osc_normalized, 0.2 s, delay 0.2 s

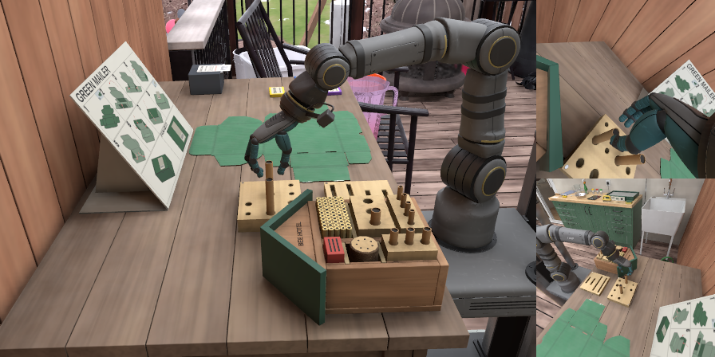R 485 92 969, -2 0 -100, 100 0 -2, 25, tips 13 21 104, 18 58 106, 3 59 106. Base. Camera 483 894 1400, 1 -87 -49, -100 1 -3

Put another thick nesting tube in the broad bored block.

[0.000, 0.000, 0.000, 0.000, 0.000, 0.000, 0.37, 0.000, 0.000, 0.000, 0.000, 0.000, 0.000, 0.000, 0.000, 0.000, 0.000, 0.000, 0.000]
